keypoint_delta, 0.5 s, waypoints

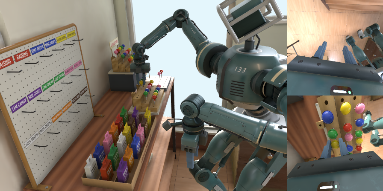R -61 547 1298, -2 100 1, 97 2 -23, 24. L 121 562 625, 0 100 0, 42 0 91, 53. Base. Camera 686, -4 44 90, 100 9 0

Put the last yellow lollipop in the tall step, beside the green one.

R500500500485500503514501497 B500500500
